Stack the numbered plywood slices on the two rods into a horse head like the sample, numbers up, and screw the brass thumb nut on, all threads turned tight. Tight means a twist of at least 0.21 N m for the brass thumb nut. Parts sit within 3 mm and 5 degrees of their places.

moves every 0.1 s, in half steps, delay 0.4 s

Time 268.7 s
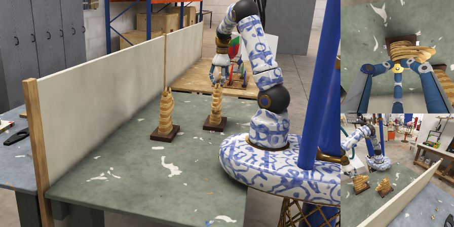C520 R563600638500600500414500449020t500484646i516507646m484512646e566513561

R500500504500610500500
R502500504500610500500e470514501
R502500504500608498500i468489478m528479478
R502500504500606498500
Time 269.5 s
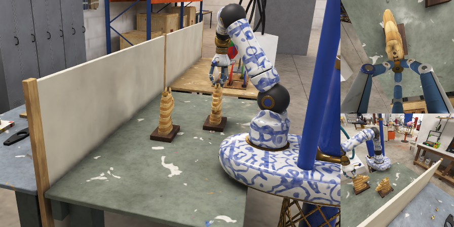C520 R562600638500600500457500591019t500484646i516507646m484512646e554517560

R506500503500552500500
R506500503500552500500
R506500503500554498500
R508500501500554498500t501524486i467491478m527478479
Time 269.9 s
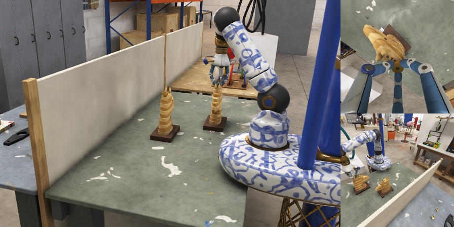C520 R562600638500600500511500599019t500484646i516507646m484512646e550520560

R508500501500552498500e482516500
R508500501500552498500t501524486i466492479e480518502
R508500501500552500500e484514502
R508500501500554500500
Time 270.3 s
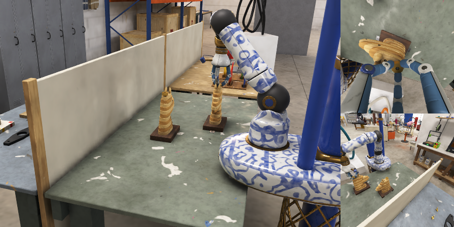C520 R562600638500600500549500587019t500484646i516507646m484511646e547522560

R508500501500554498500t501524485i466493478m526477478
R508500499500550498500
R508500499500540498500t501524485i465495478m525475479
R508500499500526500500t501524486i465496479m525474479
